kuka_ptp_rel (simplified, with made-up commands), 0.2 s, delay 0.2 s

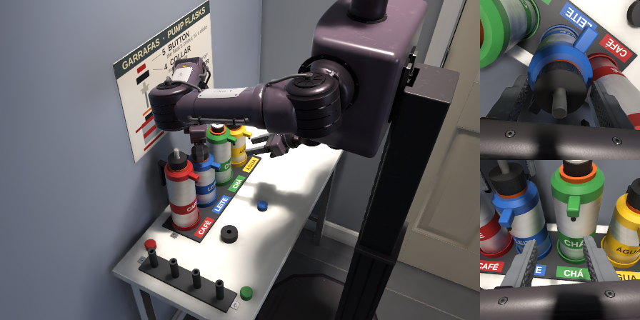R joints -6 41 -78 116 64 -25 17, 348 -88 217, 86 15 -48, 17 -99 0, 50. L joints 77 11 -100 76 -75 -10 4, 479 15 225, 0 0 -100, -50 87 0, 69. Torso joints 938. Base. Camera -117 863 1111, 35 -65 -67, -88 -47 0

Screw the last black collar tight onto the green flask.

R: PTP_REL {A1 0.01, A2 -0.06, A3 -0.01, A4 -0.30, A5 -0.09, A6 0.12, A7 0.23}
L: PTP_REL {A1 0.71, A2 -0.13, A3 -1.12, A4 -0.01, A5 0.75, A6 0.99, A7 13.45}
SET_torso({t1 1.5})
